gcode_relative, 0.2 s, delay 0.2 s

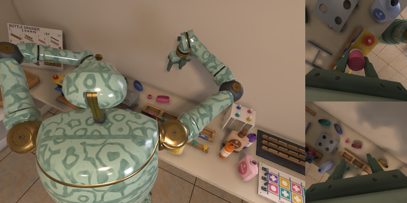R 505 -319 333, 29 9 -95, 30 -95 0, 62. L 443 122 201, 0 0 -100, -100 8 0, 43. Base. Camera -258 -113 902, 67 -9 -74, -5 -100 8

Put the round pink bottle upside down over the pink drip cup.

T2 G91 G1 X0.1 Y0.2 Z-4.4 A0.0 B0.0 C0.0 S39.3
